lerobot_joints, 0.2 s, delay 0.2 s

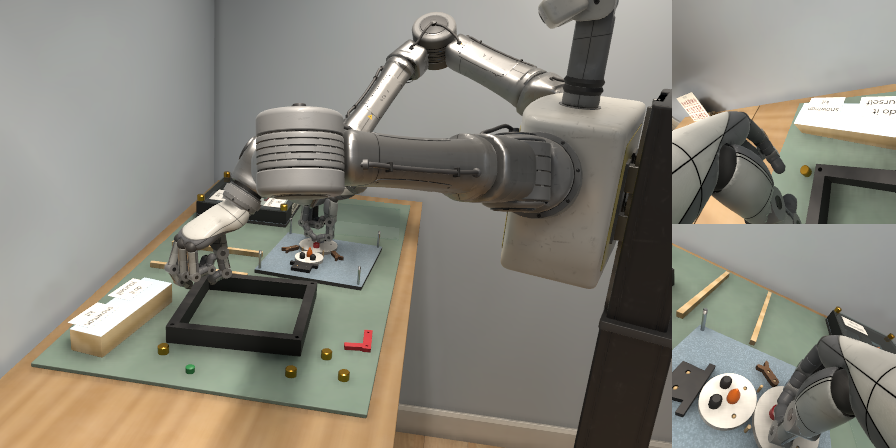R joints 104 42 -112 112 -130 49 -68, 572 -47 44, -1 12 -99, 100 8 0, 0, tips 19 44 122, 19 57 124, 7 47 80, -11 44 71. L joints 78 85 -93 135 56 -92 134, 538 411 120, 0 0 -100, -46 -89 0, 14, tips 16 -29 122, 18 -72 124, 7 -47 80, -11 -44 71. Torso joints 655. Base. Camera -131 1250 635, 42 -84 -35, -88 -47 6
{"right_j1.pos": 103.5, "right_j2.pos": 41.8, "right_j3.pos": -112.0, "right_j4.pos": 111.6, "right_j5.pos": -130.2, "right_j6.pos": 49.3, "right_j7.pos": -68.5, "right_grip.pos": 0, "right_thumb_x.pos": 18.6, "right_thumb_y.pos": 44.1, "right_thumb_z.pos": 122.5, "right_index_x.pos": 19.4, "right_index_y.pos": 57.1, "right_index_z.pos": 123.9, "right_middle_x.pos": 6.8, "right_middle_y.pos": 47.0, "right_middle_z.pos": 79.9, "right_ring_x.pos": -10.5, "right_ring_y.pos": 43.6, "right_ring_z.pos": 71.2, "left_j1.pos": 78.3, "left_j2.pos": 85.4, "left_j3.pos": -92.8, "left_j4.pos": 134.9, "left_j5.pos": 55.9, "left_j6.pos": -92.4, "left_j7.pos": 133.7, "left_grip.pos": 14, "left_thumb_x.pos": 16.2, "left_thumb_y.pos": -29.3, "left_thumb_z.pos": 122.3, "left_index_x.pos": 17.6, "left_index_y.pos": -72.4, "left_index_z.pos": 123.6, "left_middle_x.pos": 6.6, "left_middle_y.pos": -46.8, "left_middle_z.pos": 80.2, "left_ring_x.pos": -10.7, "left_ring_y.pos": -43.8, "left_ring_z.pos": 71.0, "t1.pos": 655.4, "forward.pos": 0.0, "left.pos": 0.0, "turn_left.pos": 0.0}

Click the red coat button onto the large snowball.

{"right_j1.pos": 102.8, "right_j2.pos": 41.5, "right_j3.pos": -112.0, "right_j4.pos": 111.3, "right_j5.pos": -131.1, "right_j6.pos": 49.4, "right_j7.pos": -68.1, "right_grip.pos": 0, "right_thumb_x.pos": 19.5, "right_thumb_y.pos": 49.0, "right_thumb_z.pos": 120.4, "right_index_x.pos": 20.4, "right_index_y.pos": 52.6, "right_index_z.pos": 121.0, "right_middle_x.pos": 6.8, "right_middle_y.pos": 47.1, "right_middle_z.pos": 74.4, "right_ring_x.pos": -10.5, "right_ring_y.pos": 43.7, "right_ring_z.pos": 66.1, "left_j1.pos": 78.3, "left_j2.pos": 85.4, "left_j3.pos": -92.8, "left_j4.pos": 134.9, "left_j5.pos": 55.9, "left_j6.pos": -92.4, "left_j7.pos": 133.7, "left_grip.pos": 14, "left_thumb_x.pos": 16.3, "left_thumb_y.pos": -29.4, "left_thumb_z.pos": 122.4, "left_index_x.pos": 17.1, "left_index_y.pos": -72.4, "left_index_z.pos": 123.3, "left_middle_x.pos": 6.5, "left_middle_y.pos": -46.8, "left_middle_z.pos": 80.4, "left_ring_x.pos": -10.7, "left_ring_y.pos": -43.8, "left_ring_z.pos": 71.1, "t1.pos": 655.4, "forward.pos": 0.0, "left.pos": 0.0, "turn_left.pos": 0.0}
